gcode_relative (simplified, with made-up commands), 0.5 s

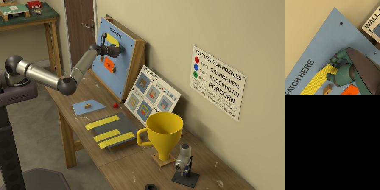R 724 52 346, 53 83 -18, 76 -56 -32, 17, tips 15 32 125, 24 62 126, 7 65 126, -10 41 62, -22 40 57. Base. Camera -215 -1934 1334, 42 74 -53, 87 -49 1

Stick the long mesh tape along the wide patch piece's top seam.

G91 G1 X0.2 Y-17.3 Z-0.4 A0.0 B0.0 C0.0 S14.2
M100 (index) -0.8 -1.3 0.4
M100 (middle) -0.4 -3.0 -0.2
M100 (ring) 0.1 -0.1 2.6
M100 (little) -0.1 0.1 1.6
M100 (base) 0.0 0.3 0.1
